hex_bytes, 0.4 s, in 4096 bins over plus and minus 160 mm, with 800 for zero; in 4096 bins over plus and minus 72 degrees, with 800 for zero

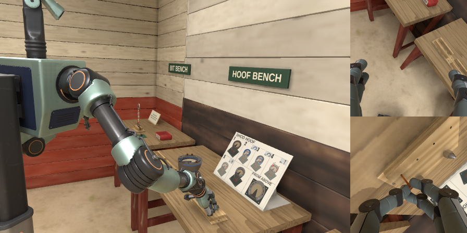R 193 615 909, 48 78 40, 7 -50 87, 0, tips 0 -5 144, 12 9 147, -12 1 143. L -455 395 1394, 33 75 58, 95 -25 -21, 126, tips 0 75 145, 12 -74 147, -12 -74 147. Base. Camera 675, 1 22 97, 100 -4 0

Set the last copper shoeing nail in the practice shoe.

742A7D643800800800FFF800800800800800800800800800800800800800800800007800800800800800800800800800800800800
